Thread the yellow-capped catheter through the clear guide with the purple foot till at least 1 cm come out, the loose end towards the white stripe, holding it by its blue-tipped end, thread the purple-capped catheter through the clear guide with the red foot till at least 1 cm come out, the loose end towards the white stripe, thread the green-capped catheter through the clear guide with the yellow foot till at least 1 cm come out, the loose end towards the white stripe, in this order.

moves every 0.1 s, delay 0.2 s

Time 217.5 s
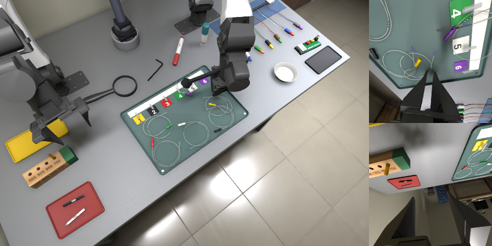C566 R439647303539583460575497567075 L534671354516599503481500598010

hold
L501503501
hold
hold
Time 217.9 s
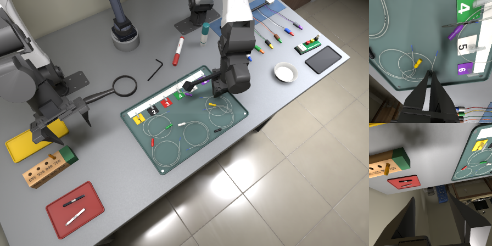C566 R439647303539583460575497567075 L535673354516599503480500598010

L502504501
L503506501
L502507501
L501506500
L501505500
L501506501
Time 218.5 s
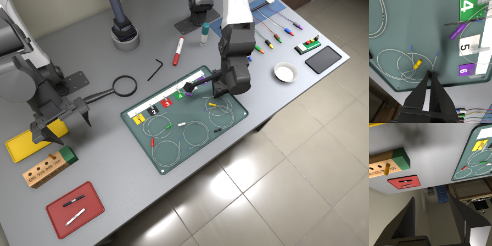C566 R439647303539583460575497567075 L535674353516599503479500598010

L501506501501500500490
L502506502501500500500
hold
hold
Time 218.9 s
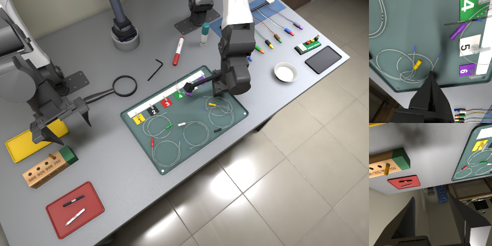C566 R439647303539583460575497567075 L536674354516599503480500598000

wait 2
L501500500500500500500
L501494500
L501490500
L501488499
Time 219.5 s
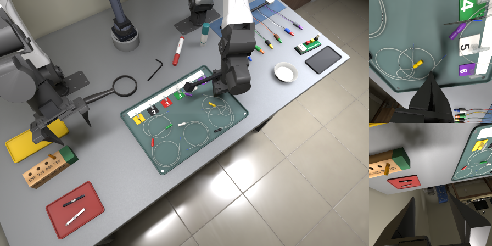C566 R439647303539583460575497567075 L535674354516599504480500598000

L501488498
L502489498
L502492498
hold
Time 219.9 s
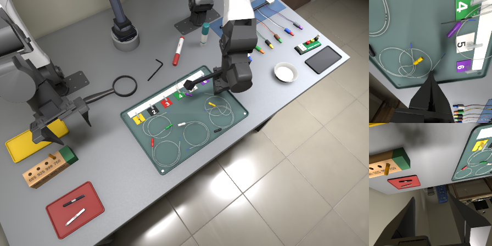C566 R439647303539583460575497567075 L536670354516599504480500598000

hold
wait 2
L501499500499504500500
L501500502500509501500
L501500503500516502500
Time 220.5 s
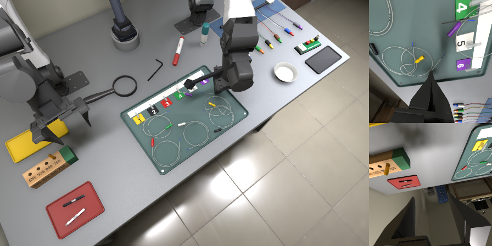C566 R439647303539583460575497567075 L536670354516599504480500598000

L501499504500522502500
L500499505499527502500
L500499506499530502500
L501499505499528502500
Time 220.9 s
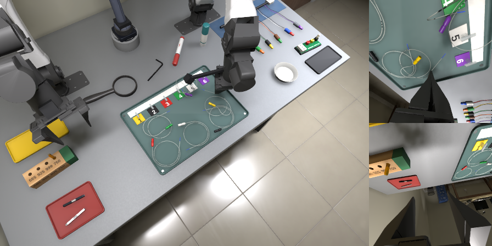C566 R439647303539583460575497567075 L536670355514599500504499600000

L501498503499525501500
L500498503499521500500
L501499503499516500500
L501499502499511500500
